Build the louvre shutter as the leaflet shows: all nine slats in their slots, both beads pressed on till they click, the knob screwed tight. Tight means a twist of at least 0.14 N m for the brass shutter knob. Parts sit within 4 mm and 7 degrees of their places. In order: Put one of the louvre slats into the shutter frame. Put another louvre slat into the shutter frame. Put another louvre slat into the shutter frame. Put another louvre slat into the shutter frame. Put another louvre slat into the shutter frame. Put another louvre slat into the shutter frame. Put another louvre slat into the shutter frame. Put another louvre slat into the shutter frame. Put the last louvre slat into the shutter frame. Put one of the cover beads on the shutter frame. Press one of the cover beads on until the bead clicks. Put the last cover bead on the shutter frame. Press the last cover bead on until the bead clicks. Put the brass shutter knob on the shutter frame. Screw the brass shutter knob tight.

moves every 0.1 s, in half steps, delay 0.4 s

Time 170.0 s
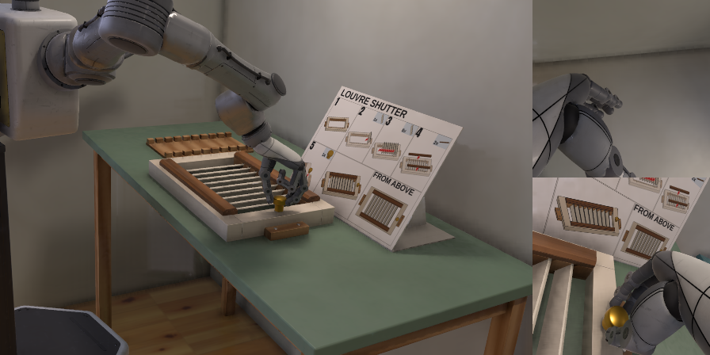C519 R520622577500600501600500499023t515528634i526567636m507567635r489546560e452525515 L402566764581444482473492404104t509510633i525388635m506387635r489387631e292642716

R496504501498612502500t500525492
R496504501498612502500t500525492
R496502501498612502500t500525492e559516559
R496502501498612502500t500525492
R498502500500612502500t500525492
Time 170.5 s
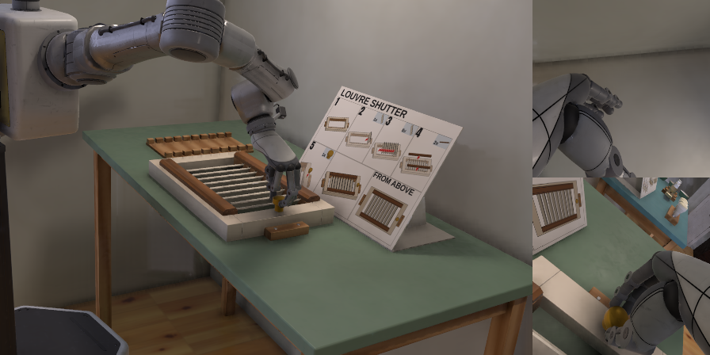C519 R520622577501600501553501415023t515528634i526567636m507568635r489546560e473529528 L402566764581444482473492404104t509510633i525388635m506387635r489387631e293642716

R498502500500612502500t500524492i497485494
R496502501500612502500t500524492
R498502502502612500500t500525492
R498502502502612500500t500525493e497504495
R498502502502612500500t500524493
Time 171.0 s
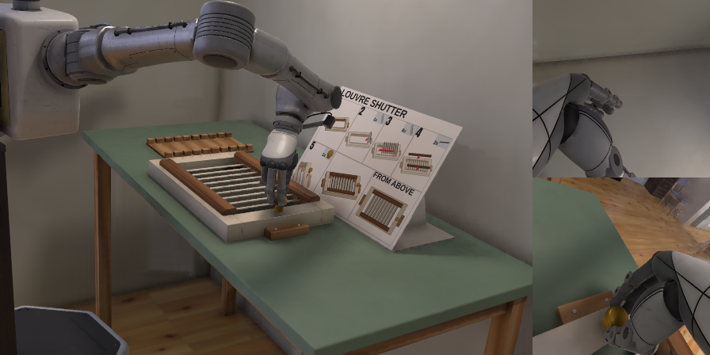C519 R519622577501600500456500410023t515529634i526567636m507568635r489546560e486532540 L402566764581445482473492404104t509510633i525388635m506387635r489387631e292642716

R498502502502612500500t500525493
R498502502502612500500t500525493
R500502502502612500500t500525492
R500502502502612500500t500525492
R500502502504612497500t500525492
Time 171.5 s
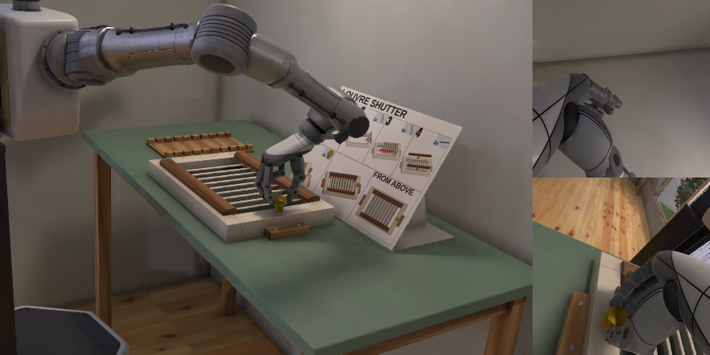C519 R519622577500600499401500490023t515528634i526567635m507567635r489546560e486534540 L402566764581445481473492404104t509510633i525388635m506387635r489387631e292642716

R500502500504612497500t500525493
R500502500502614500500t500525493e426476450
R502502500502614500500t500525493
R502502500504612497500t500525492m500492497
R500502498502612498500t500525492i497486495
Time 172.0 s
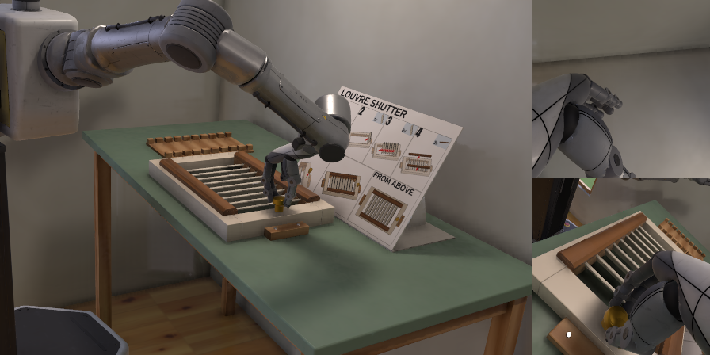C519 R519622578500600499438501579023t515528634i526566635m507567635r489546560e475531528 L402566763581444481473492404104t509510633i525388635m506387635r489387631e292642716

R500502498502588498500t500525492
R500500498502546498500t500525492
Rt500525492
Rt500525492m499492497
Rt501525493
